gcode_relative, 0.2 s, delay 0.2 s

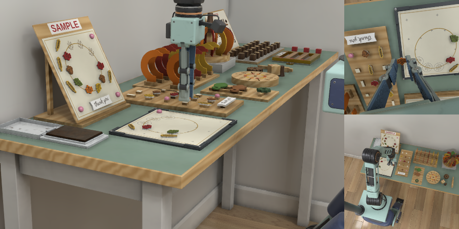R 461 -5 64, 1 0 -100, -16 99 -1, 25. Base. Camera -104 1221 401, 42 -86 -28, -90 -45 2

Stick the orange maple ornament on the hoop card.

G91 G1 X-20.0 Y39.9 Z-3.6 A0.0 B0.0 C0.0 S19.5
